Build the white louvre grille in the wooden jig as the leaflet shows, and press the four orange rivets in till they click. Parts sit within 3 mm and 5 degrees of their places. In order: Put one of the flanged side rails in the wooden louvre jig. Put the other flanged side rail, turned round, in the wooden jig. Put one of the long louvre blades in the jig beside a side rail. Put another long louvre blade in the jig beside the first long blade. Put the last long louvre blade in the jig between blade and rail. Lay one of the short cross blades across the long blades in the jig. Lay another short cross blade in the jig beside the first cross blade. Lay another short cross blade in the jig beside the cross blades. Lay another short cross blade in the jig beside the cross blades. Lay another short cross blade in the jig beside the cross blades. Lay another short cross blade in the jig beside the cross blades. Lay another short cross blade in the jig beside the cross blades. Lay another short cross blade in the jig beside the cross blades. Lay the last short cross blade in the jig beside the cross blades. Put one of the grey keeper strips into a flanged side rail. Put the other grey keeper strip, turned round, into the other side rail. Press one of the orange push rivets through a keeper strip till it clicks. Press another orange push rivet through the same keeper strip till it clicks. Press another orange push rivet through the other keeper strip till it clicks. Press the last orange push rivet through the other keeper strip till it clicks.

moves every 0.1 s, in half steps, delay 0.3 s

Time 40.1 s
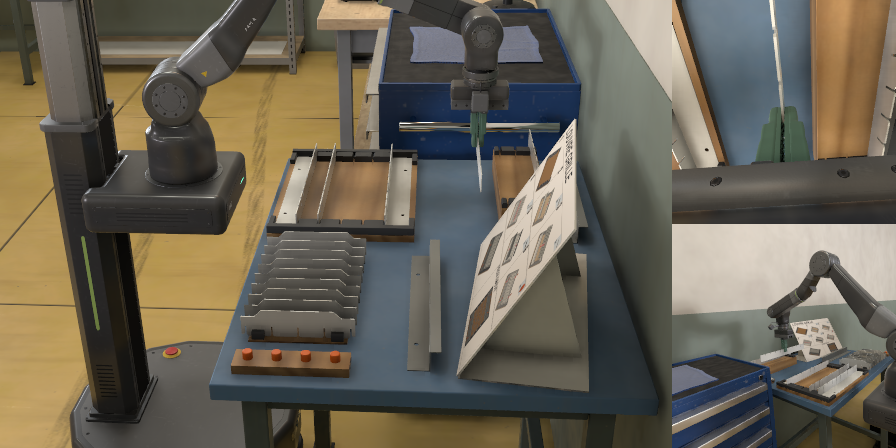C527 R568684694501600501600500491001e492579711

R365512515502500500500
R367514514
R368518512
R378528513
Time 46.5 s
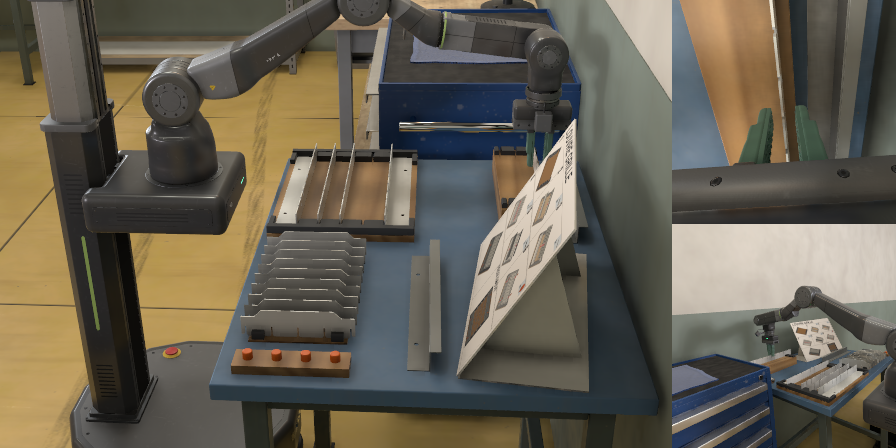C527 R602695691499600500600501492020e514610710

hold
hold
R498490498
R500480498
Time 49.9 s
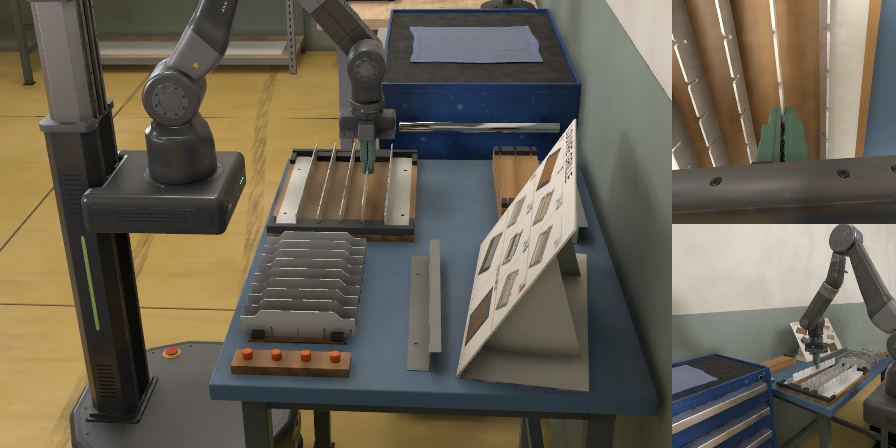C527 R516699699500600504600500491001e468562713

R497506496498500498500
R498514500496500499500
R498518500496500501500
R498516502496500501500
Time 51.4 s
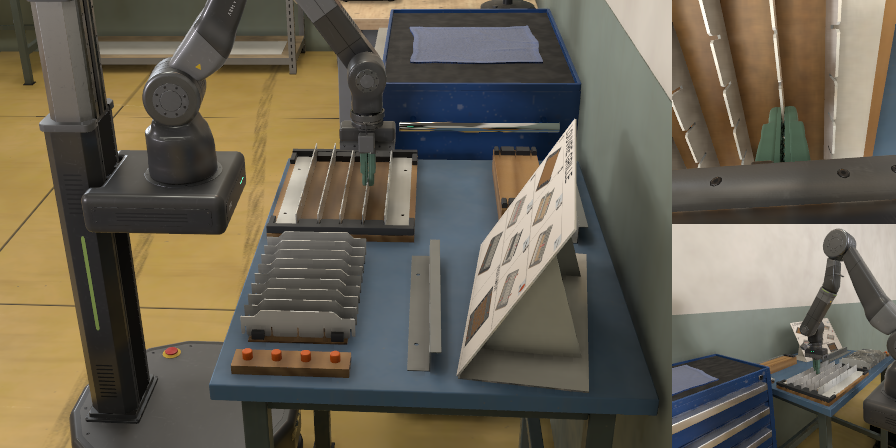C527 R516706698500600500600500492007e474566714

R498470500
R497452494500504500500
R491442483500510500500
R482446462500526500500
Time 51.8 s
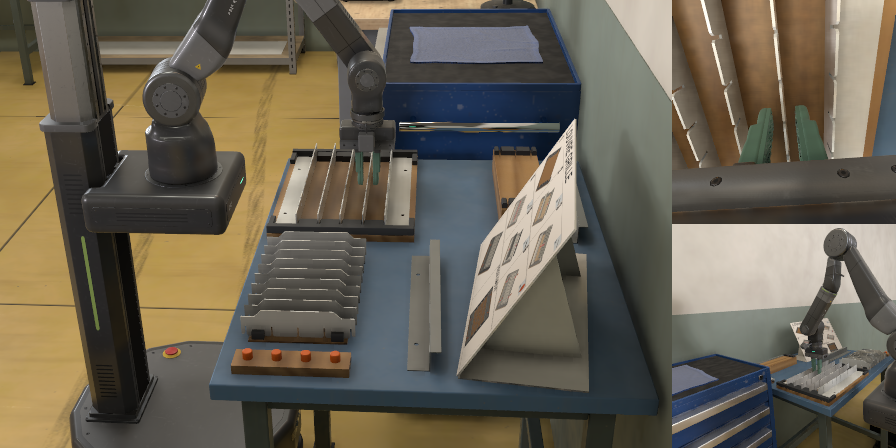C527 R516704698500600501600500491020e474565714

R472458437500544500500
R463470417500560500500
R459476405500570502500
R456480399498574502500
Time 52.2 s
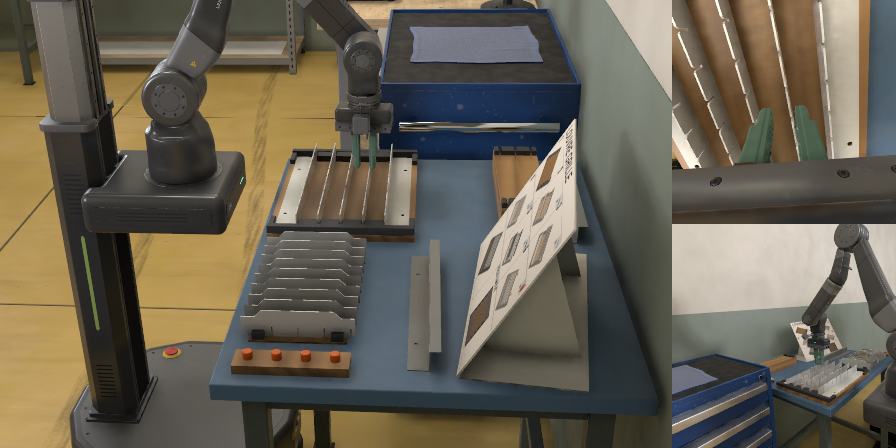C527 R514693693501600501597500478020e464560712

R456486396498574502500
R454490396498574500500
R456492396498576500500
R456496397498574500500
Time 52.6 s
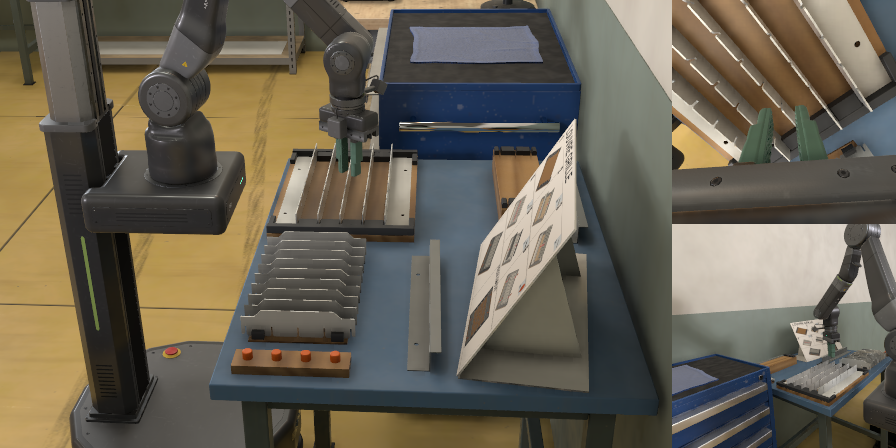C527 R505688672500600501574500432020e457557703

R456500399498572502500
R462510411498566502500
R469524430498552500500
R481532452498536500500
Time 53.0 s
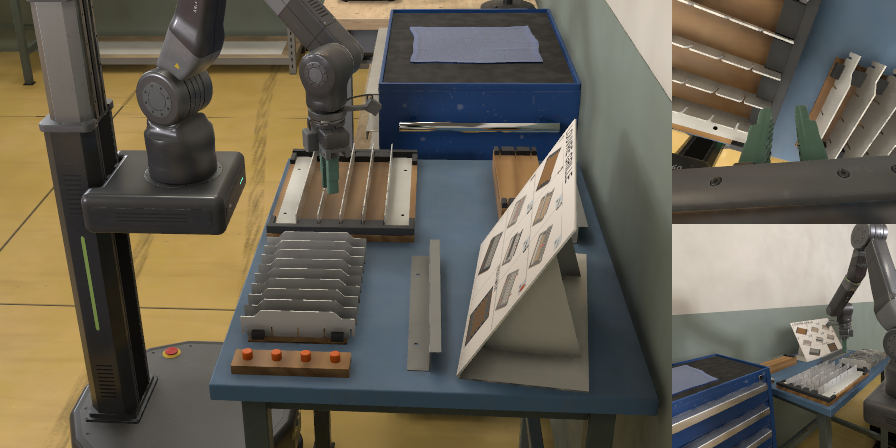C527 R496687650501600501527501404020e454558694

R490534477498518500500
R497526492498506500500
hold
R498502502500500500500
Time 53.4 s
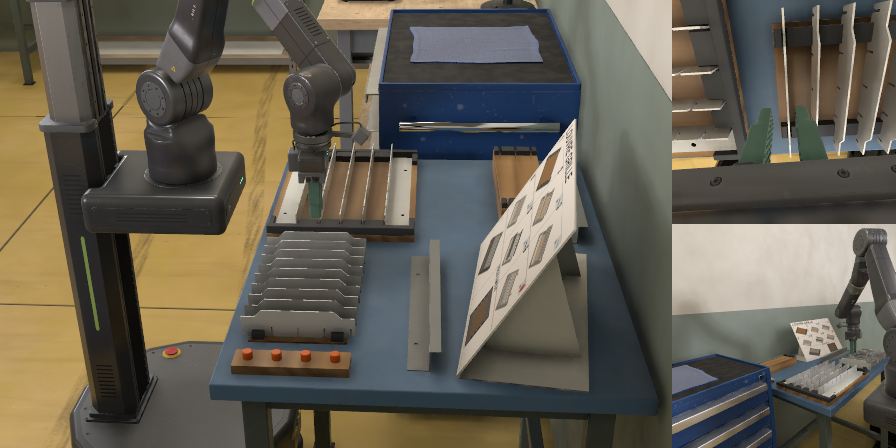C527 R491692636500600500493500400020e456561684

hold
hold
hold
hold
hold
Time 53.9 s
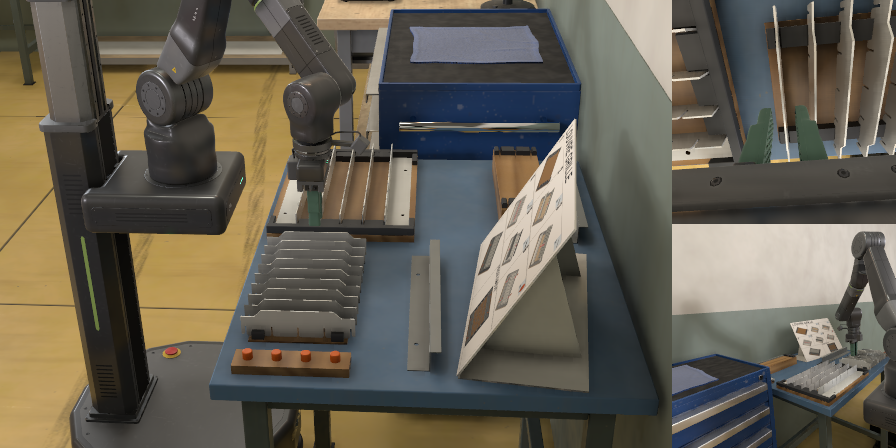C527 R491695635500600500492500400020e458563681

hold
R499506504
R499514504
R498526502
R498534502
R498532502
R498520502500500500480
R498508502
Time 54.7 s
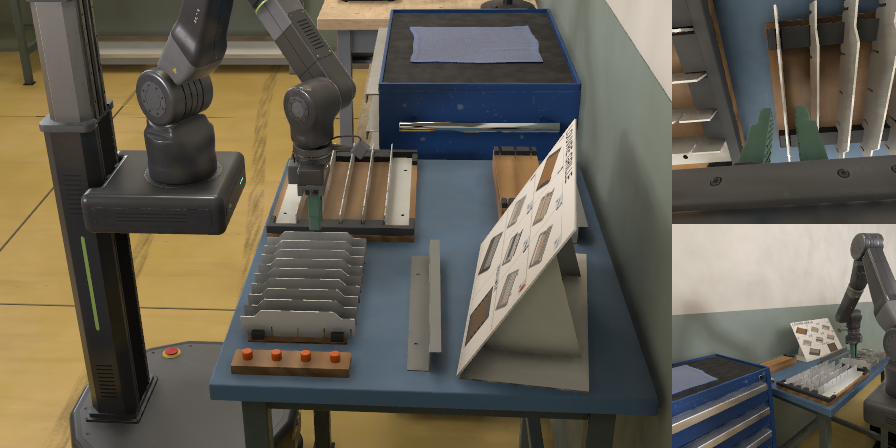C527 R491698636500600500492500400020e460564680

R498502502
hold
hold
hold
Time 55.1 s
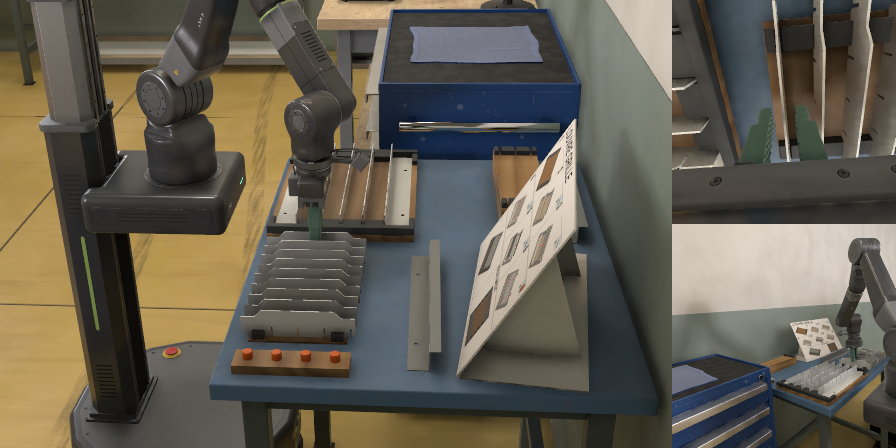C527 R490703636500600500492500400020e463567677

R498496502
R498486502
R498474502
R500464502
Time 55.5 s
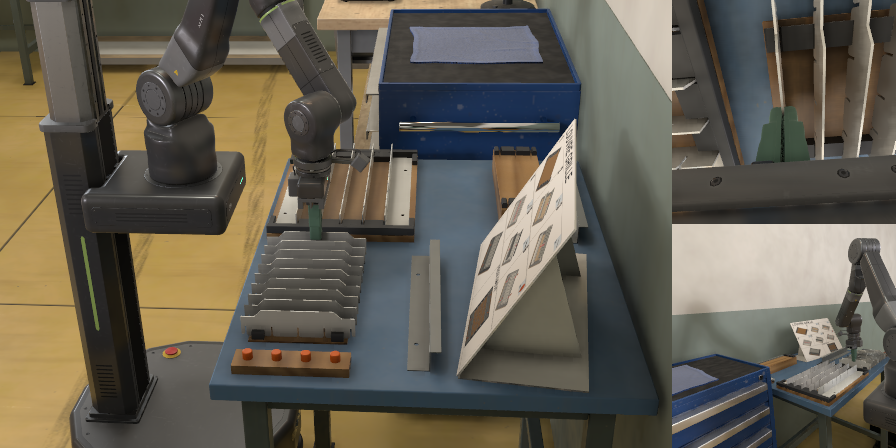C527 R490703636500600500492500400001e463567677

R501456504
R503446520
R507440543
R512448581
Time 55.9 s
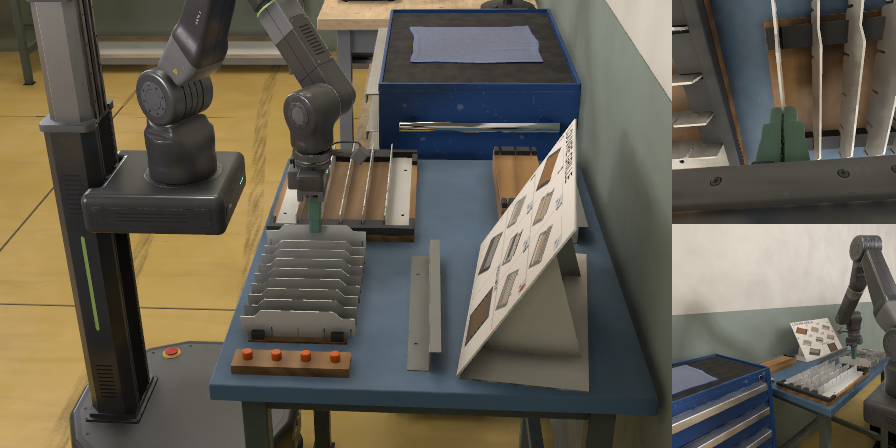C527 R490699636500600500492500400001e460564680

R519464610
R523476626
R524482628
R524486628
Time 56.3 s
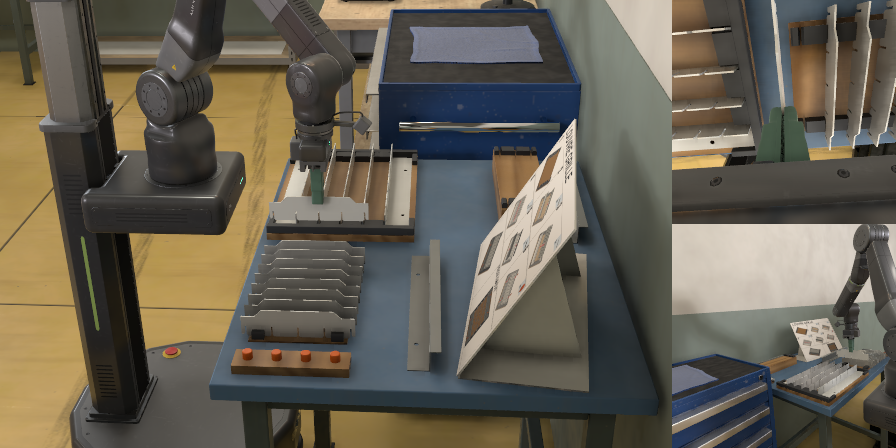C527 R492687645500600500492500400001e453558690

R524488630
R524490630
R524492630
R524494630
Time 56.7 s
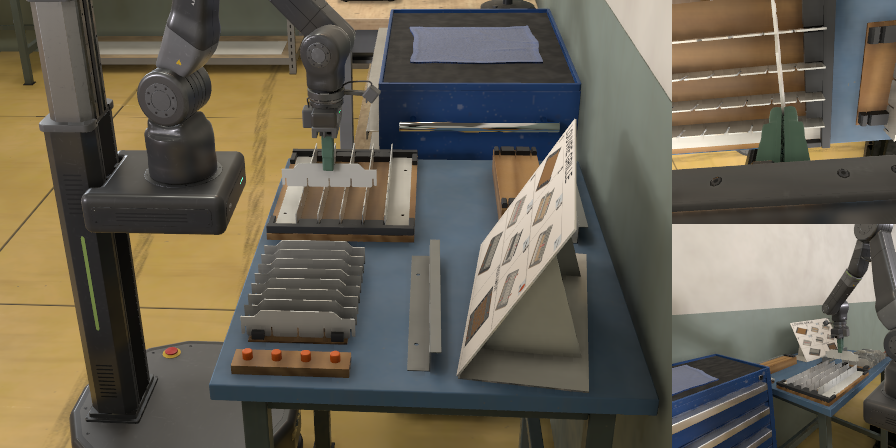C527 R497683672500600499492499400001e447554704

R524496630
R524500630
R524504628
R522516618
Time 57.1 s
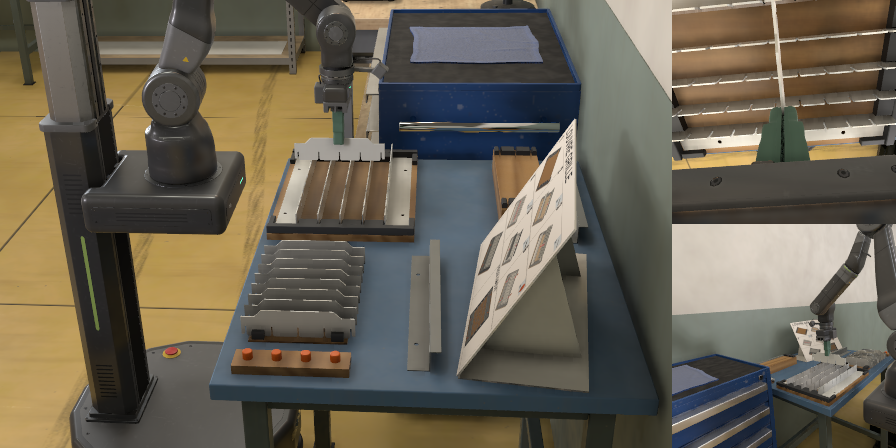C527 R502681700500600499492499400001e443553714

R519526600
R514534565
R507534529
R501522508
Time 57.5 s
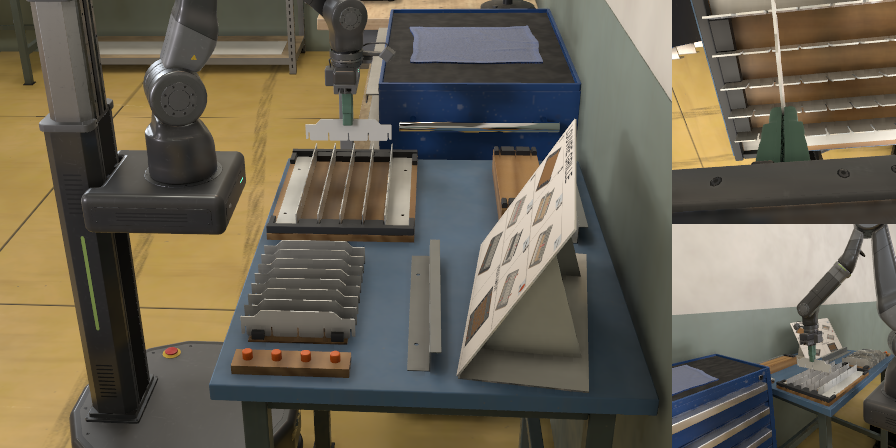C527 R506683726500600499492499400001e446554723

hold
hold
hold
hold
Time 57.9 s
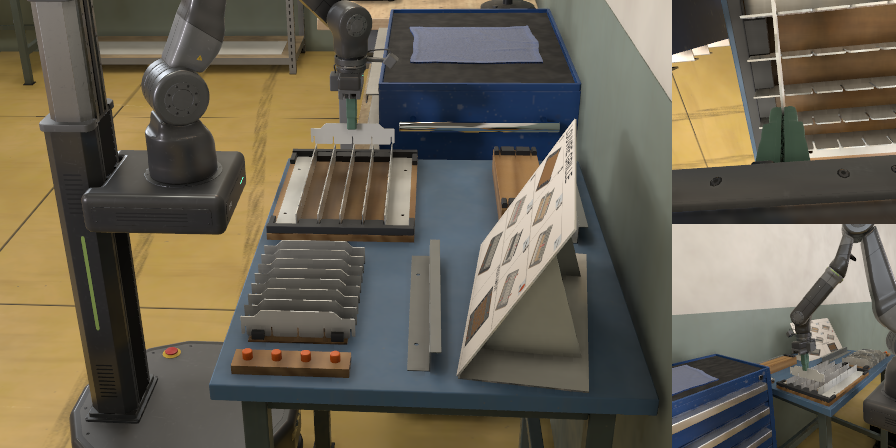C527 R508689735500600500492500400001e453557729

hold
R500500498
R499500496
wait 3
R500508500
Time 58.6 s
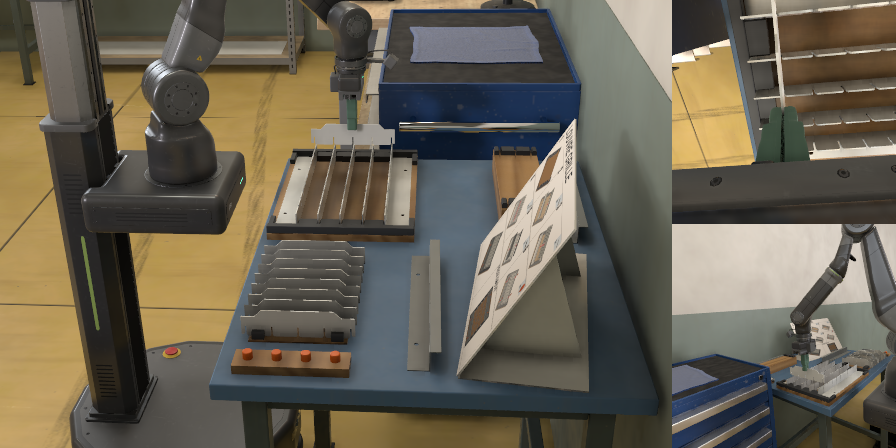C527 R508689735500600500492500400001e453557729

R500518500
R498522500
R498520500
R498528500
R498536498
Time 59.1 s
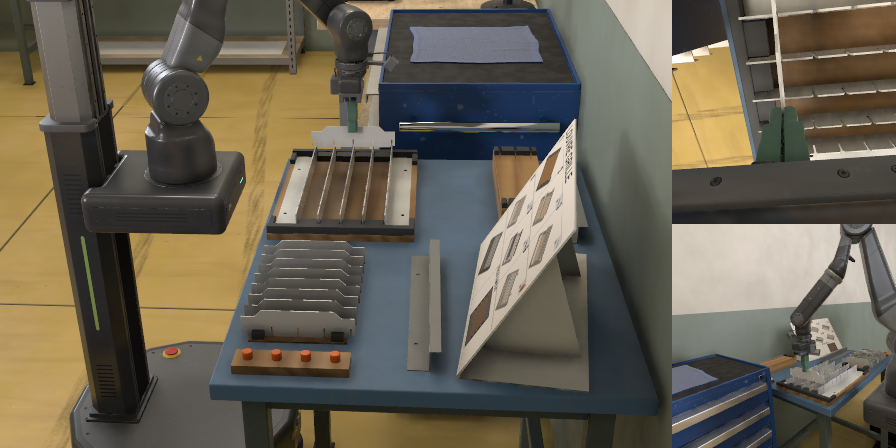C527 R509691735500600500492500400001e455557730

R500534498
R500526498
R498514500
hold
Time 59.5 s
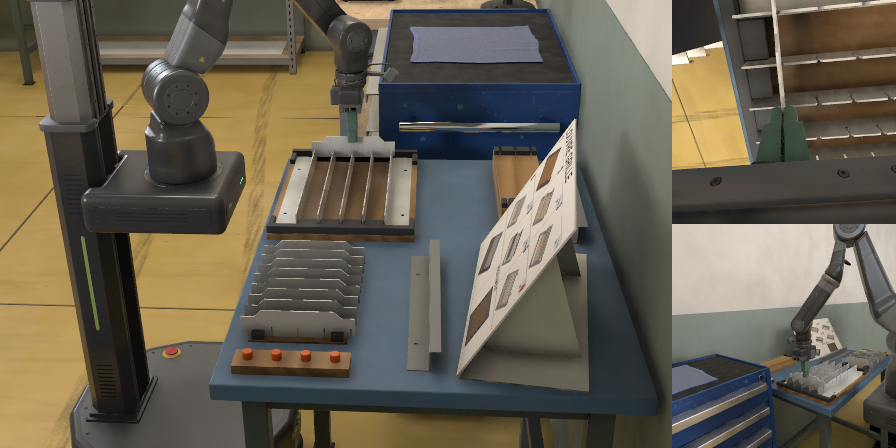C527 R508697735500600500492500400001e460560732

hold
hold
hold
R498500498500500500519
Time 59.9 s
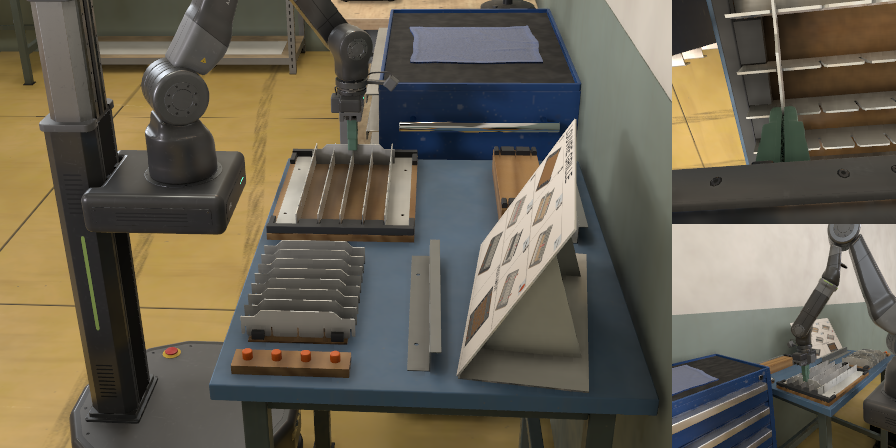C527 R508701735500600500492500400001e463562733

hold
hold
hold
R500496500
R500484500
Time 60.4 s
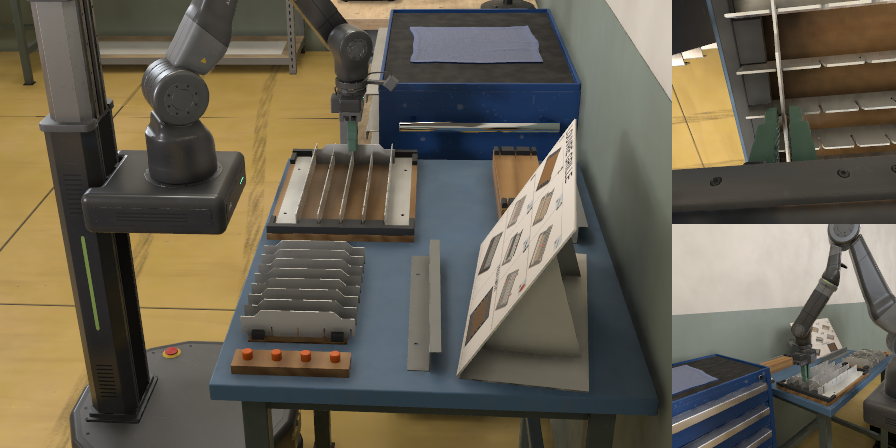C527 R508701735500600500492500400019e463562733

R499468496
R495454483
R490448463
R485456427
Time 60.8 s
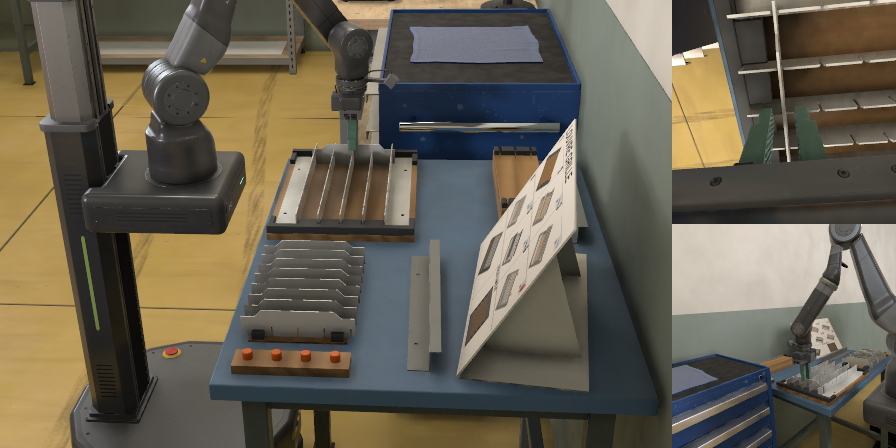C527 R509699735500600500492500400020e462561733

R480468398
R478480382
R475486376
R475490374
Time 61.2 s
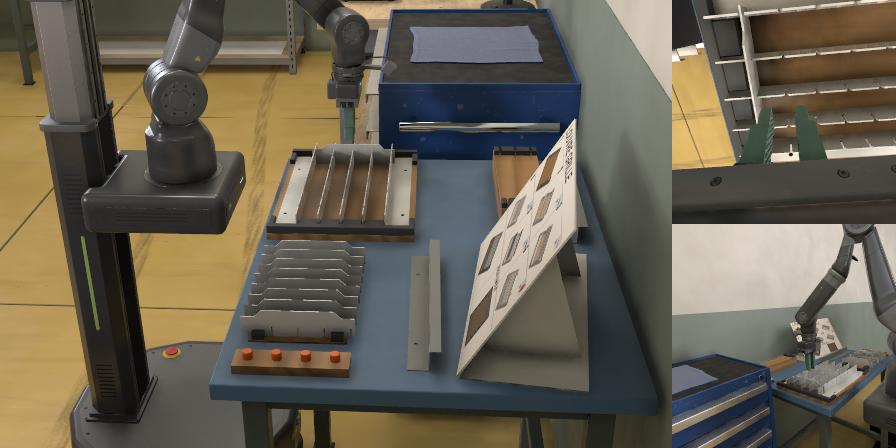C527 R506689724500600500492500400020e453556726

R477492376
R477496376
R477496376
R477498374
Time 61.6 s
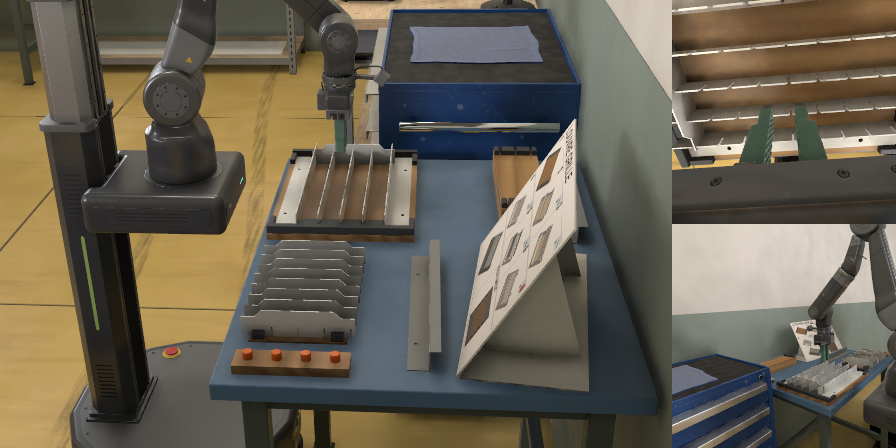C527 R502686698500600501492501400020e448554715

R477500374
R477502374
R477502376
R477506376
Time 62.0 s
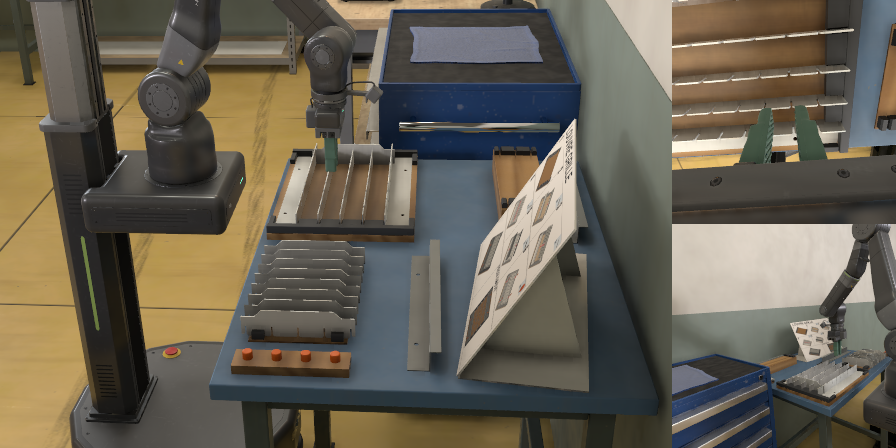C527 R497686671500600501492501400020e449555705

R477510378
R479520388
R482530406
R489536439
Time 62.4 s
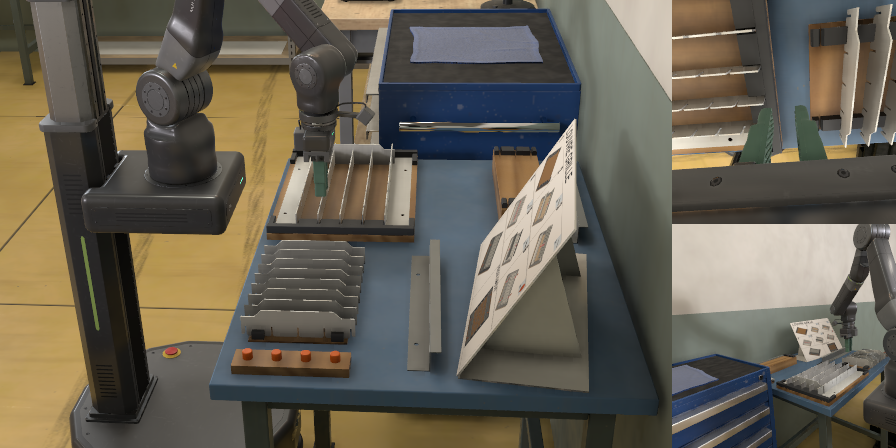C527 R493687645500600501492501400020e452558692

R496534472
R499520492
hold
R498500502
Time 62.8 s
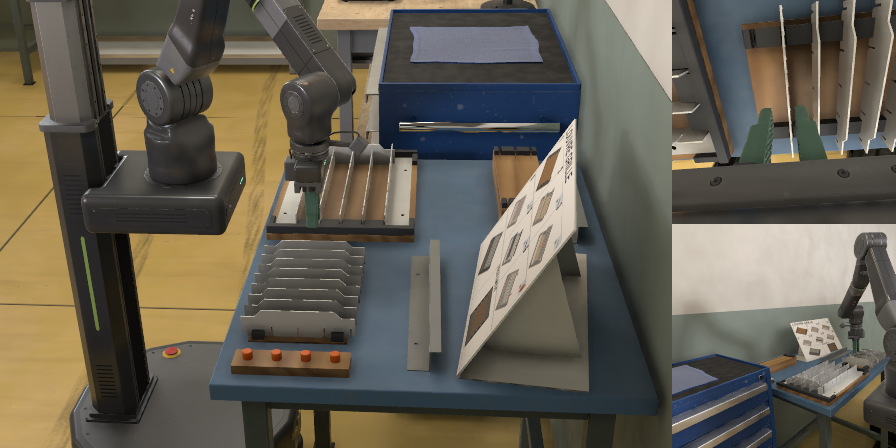C527 R490693628500600501492501400020e457563679

hold
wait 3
R499498504
hold
hold
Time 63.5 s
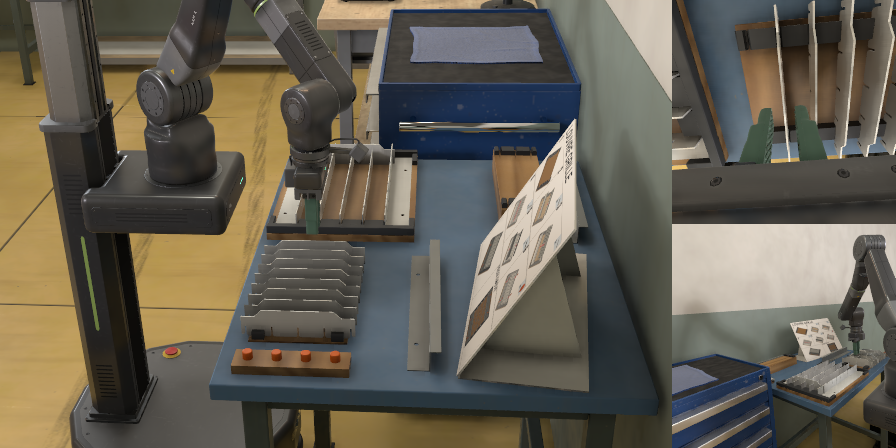C527 R490695627500600500492500400020e459565677

hold
R500506502
R498516502
R498528500
R498534500
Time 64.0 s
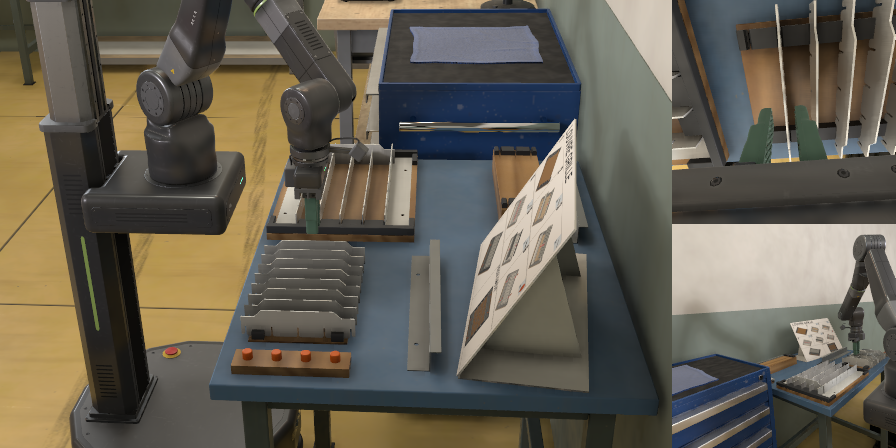C527 R490695627500600500492500400020e458564677

R498530502
R498520502500500500480
R498510502
hold
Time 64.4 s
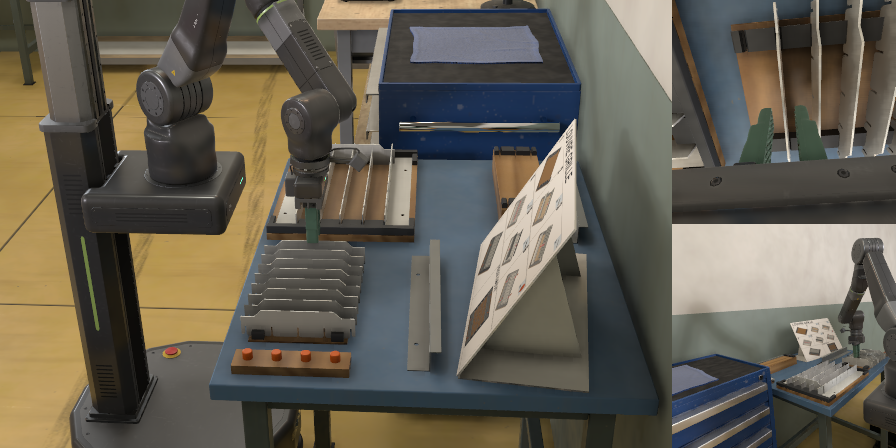C527 R490700627500600500492500400020e462567674

hold
hold
hold
R498496502
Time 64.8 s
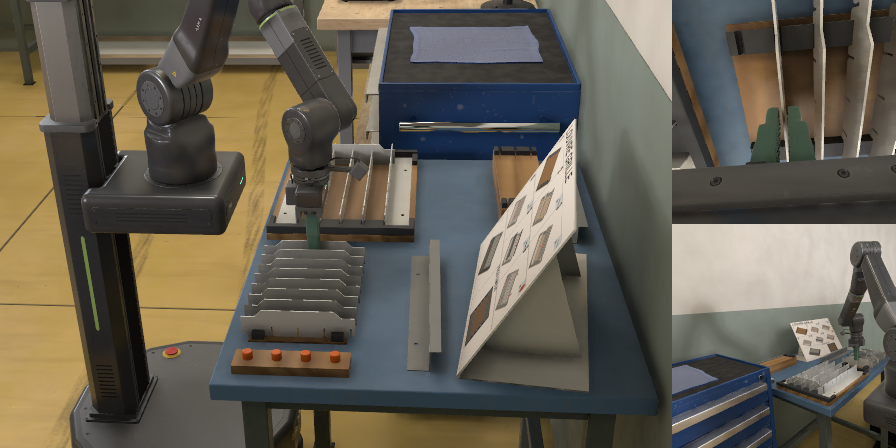C527 R490704627500600500492500400001e463569673

R498486502
R500474502
R500462502
R499454506
R501446520
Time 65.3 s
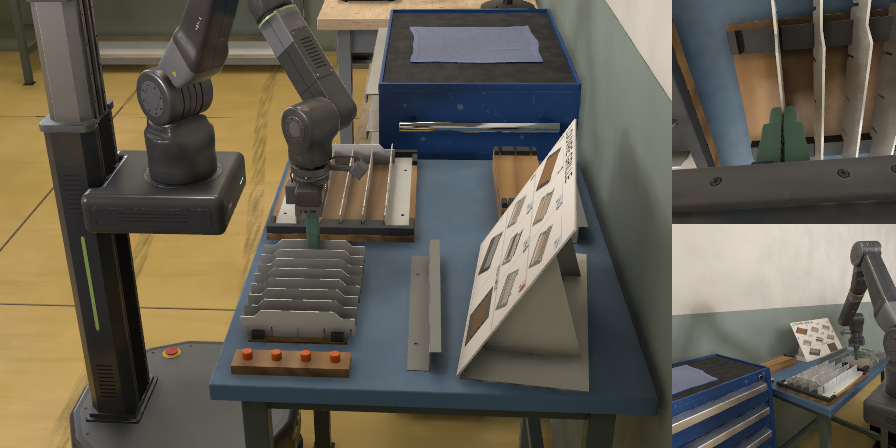C527 R490702627500600500492500400001e463568673

R507442543
R514450579
R521464608
R523476624
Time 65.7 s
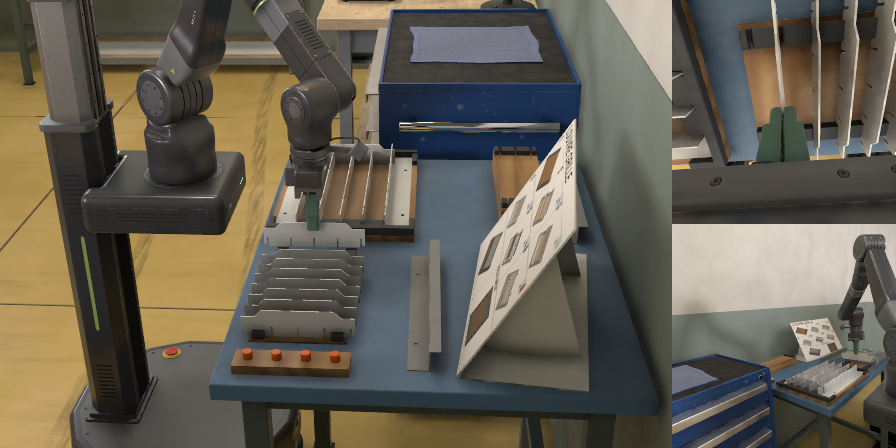C527 R490693629500600500492500400001e457563679

R524480628
R522484630
R522488630
R524490630
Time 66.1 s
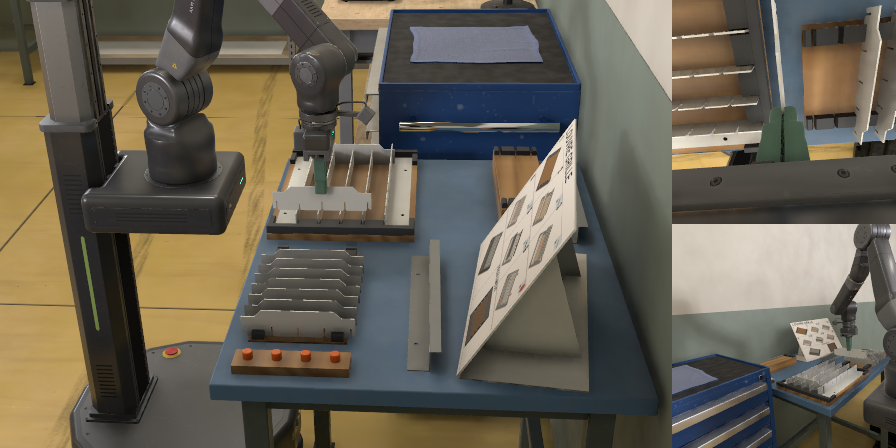C527 R494685649500600500492500400001e451557694

R526492630
R524494628
R524496628
R524500630
